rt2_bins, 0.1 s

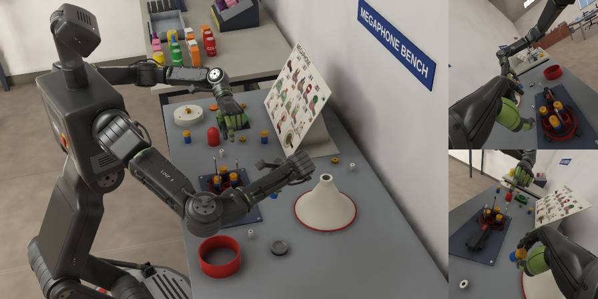R 423 -388 132, -12 20 -97, 52 85 12, 18, tips 15 30 124, 25 62 125, 6 62 125, -10 43 56, -22 42 51. L 425 -130 172, -23 -41 -88, 19 87 -46, 39, tips 15 -10 125, 15 -84 126, 6 -44 74, -10 -40 66, -21 -39 59. Base. Camera -288 -1356 1163, 40 70 -59, 84 -54 -8

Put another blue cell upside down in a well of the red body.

0 133 144 135 146 140 116 247 128 128 128 128 128 128 128 128 128 128 128 128 128 128 128 134 137 133 114 142 141 163 128 128 128 128 130 128 128 128 128 128 128 128 128 128 128 128 128 128
